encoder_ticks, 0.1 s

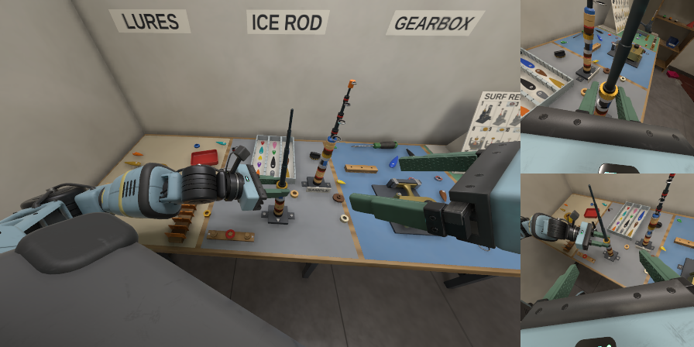R joints 119 47 -60 136 85 -67 33, 414 -51 332, 38 68 -63, 87 -49 0, 110. L joints 63 55 -48 134 35 -39 29, 496 116 146, 65 -66 -37, -71 -70 0, 32. Torso joints 362. Base. Head 26 46. Camera 202 34 505, 63 30 -72, 44 -90 0
3404,2578,1370,3590,3013,1288,2420,110,2768,2679,1499,3567,2448,1610,2376,32,362,0,0,2048,2343,2570

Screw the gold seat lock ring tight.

3403,2579,1369,3589,3013,1289,2418,110,2778,2670,1497,3563,2452,1600,2374,22,362,0,0,2048,2343,2569
